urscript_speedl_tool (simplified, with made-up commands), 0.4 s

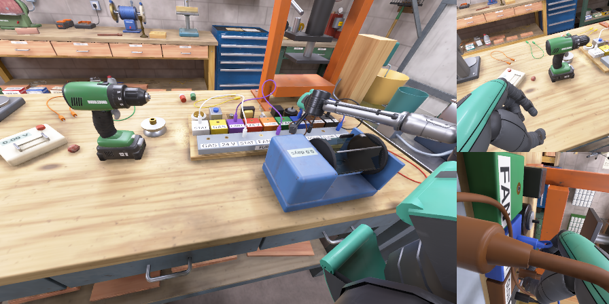R 366 337 650, 74 55 38, -42 -6 90, 1, tips 13 35 124, 16 57 126, 6 45 63, -10 43 56, -21 42 51. L -449 124 77, 46 88 11, 24 0 -97, 11, tips 15 -28 124, 15 -65 125, 6 -43 74, -10 -40 66, -21 -39 60. Base. Head -32 36. Camera 406, 4 66 75, 100 -6 0

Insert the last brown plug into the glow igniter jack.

right: speedl(in_tool([0.016, -0.006, 0.012, 0.00, 0.00, 0.00]), a=5)
right: rq_move(254)
right: set_thumb([0.000, 0.000, 0.000])
right: set_index([0.000, 0.000, 0.000])
right: set_middle([0.000, 0.000, 0.000])
right: set_ring([0.000, 0.000, 0.000])
right: set_little([0.000, 0.000, 0.000])
left: speedl(in_tool([0.000, 0.000, 0.000, 0.00, 0.00, 0.00]), a=5)
left: rq_move(226)
left: set_thumb([0.000, 0.000, 0.000])
left: set_index([0.000, 0.000, 0.000])
left: set_middle([0.000, 0.000, 0.000])
left: set_ring([0.000, 0.000, 0.000])
left: set_little([0.000, 0.000, 0.000])
set_base([0.000, 0.000, 0.000])
set_head([0.00, 0.00])
